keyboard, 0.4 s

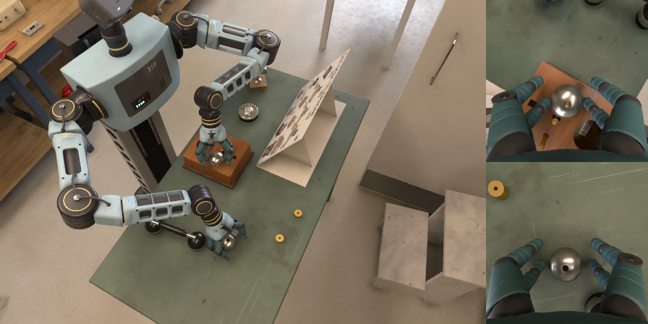R -92 1071 363, 31 91 -26, -63 -1 -78, 68, tips 19 -42 131, 19 42 131, -19 42 131, -19 -42 131. L -143 994 630, 1 91 -42, -100 0 -4, 68, tips 19 42 131, 19 -42 131, -19 -33 131, -19 33 132. Base. Camera 1953, -4 85 53, 100 5 0

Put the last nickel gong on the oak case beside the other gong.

R> middle 0 -8 0 ring 0 8 0
